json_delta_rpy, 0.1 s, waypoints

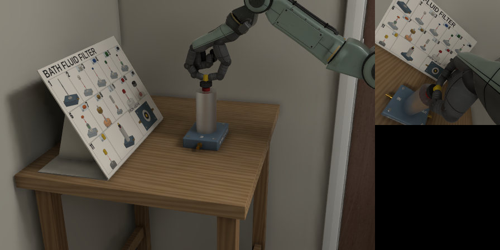R 663 32 174, 8 -1 -100, 99 6 8, 1, tips 22 40 128, 25 68 130, 8 53 77, -13 51 68. Base. Camera 222 1148 522, 38 -85 -37, -92 -40 -2

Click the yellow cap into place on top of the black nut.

{"arm": {"position": {"x": -1.0, "y": 0.3, "z": -7.1}, "rotation": {"roll": 0.0, "pitch": 0.1, "yaw": 0.0}, "grip": 0.00, "thumb": {"thumb_x": 1.9, "thumb_y": 12.1, "thumb_z": -5.2}, "index": {"index_x": 2.0, "index_y": -11.4, "index_z": -5.6}, "middle": {"middle_x": 0.0, "middle_y": -0.5, "middle_z": 0.2}, "ring": {"ring_x": 0.0, "ring_y": 0.0, "ring_z": -0.1}}, "base": {"forward": 0.1, "left": 0.0, "turn_left": 0.0}}
